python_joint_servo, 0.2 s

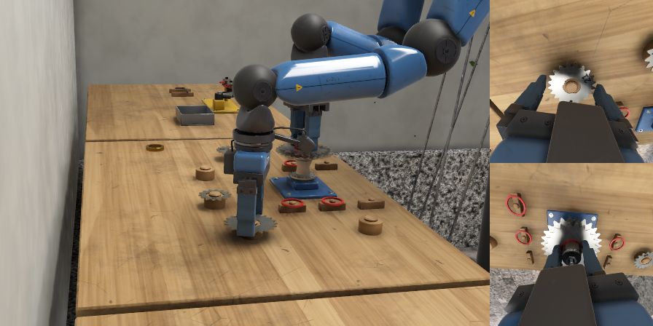R joints -34 8 97 0 -105 20, 416 13 102, 0 0 -100, 26 -97 0, 41. L joints 4 25 60 0 -85 -25, 582 248 34, 0 0 -100, -36 -93 0, 94. Torso joints 828. Base. Camera 835 1271 430, -22 -94 -27, -97 22 3
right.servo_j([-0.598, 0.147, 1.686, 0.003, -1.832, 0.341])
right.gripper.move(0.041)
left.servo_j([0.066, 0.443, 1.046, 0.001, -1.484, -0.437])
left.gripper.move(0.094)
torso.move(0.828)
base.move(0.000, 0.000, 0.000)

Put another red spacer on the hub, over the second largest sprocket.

right.servo_j([-0.597, 0.148, 1.684, 0.003, -1.829, 0.340])
right.gripper.move(0.028)
left.servo_j([0.066, 0.443, 1.040, 0.001, -1.480, -0.437])
